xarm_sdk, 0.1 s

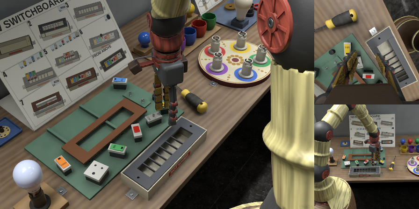R 497 -272 856, -1 0 -100, -89 45 1, 56. Camera 27 243 1533, 51 -52 -68, -72 -69 -1
arm.set_servo_cartesian([497.1, -271.9, 856.2, 179.4, -0.6, -116.8])
arm.set_gripper_position(360)

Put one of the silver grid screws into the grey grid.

arm.set_servo_cartesian([518.3, -275.0, 856.1, 179.5, -0.1, -97.2])
arm.set_gripper_position(132)
